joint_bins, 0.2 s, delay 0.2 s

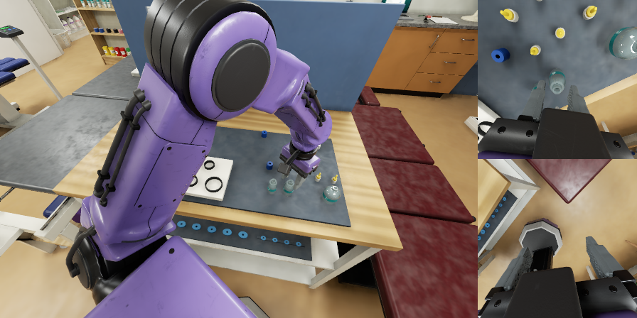R joints 137 73 66 120 -23 -127 96, 401 -301 212, 0 0 -100, -8 -100 0, 94. L joints 151 -11 7 105 21 -53 8, 489 159 82, 0 1 -100, -20 -98 -1, 40. Torso joints 695. Base. Head 41 48. Camera 110 52 570, 51 44 -74, 65 -76 0

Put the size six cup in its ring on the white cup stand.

128 128 128 128 128 128 128 255 128 128 128 128 128 128 127 109 128 128 128 128 128 128
